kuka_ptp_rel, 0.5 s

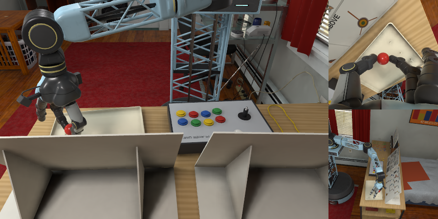R joints 1 91 -82 65 88 82 63, 797 -445 83, 2 0 -100, -61 -79 -1, 29, tips 0 -28 175, 30 107 170, 0 25 177, -30 109 170. Torso joints 580. Camera 1319 -153 537, -81 -3 -59, -4 100 0

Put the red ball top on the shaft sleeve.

PTP_REL {A1 -10.18, A2 -3.56, A3 -1.24, A4 12.67, A5 -1.72, A6 1.49, A7 -22.39}
GRIP(14.7)
SET_index({index_x 0.0, index_y -8.9, index_z 4.7})
SET_ring({ring_x 0.0, ring_y -8.5, ring_z 4.2})
